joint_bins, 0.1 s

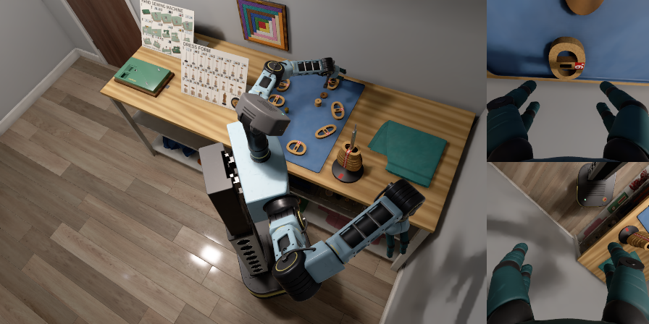R joints 15 134 11 108 -40 99 111, 332 -341 492, 0 0 -100, 0 100 0, 112, tips 19 -66 131, 19 66 131, -19 66 131, -19 -66 131. L joints 60 63 -82 55 -125 44 153, 558 638 77, 37 46 -81, -78 63 0, 91, tips 18 54 131, 19 -53 131, -19 -53 132, -19 54 131. Torso joints 758. Base. Camera 18 -619 1504, -2 53 -85, 96 -22 -16

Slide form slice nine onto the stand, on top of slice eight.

128 128 128 128 128 128 128 255 128 128 128 128 128 128 128 128 128 128 128 128 125 123 128 120 129 124 127 182 128 128 128 128 128 128 128 127 128 128 128 128 128 128 128 128
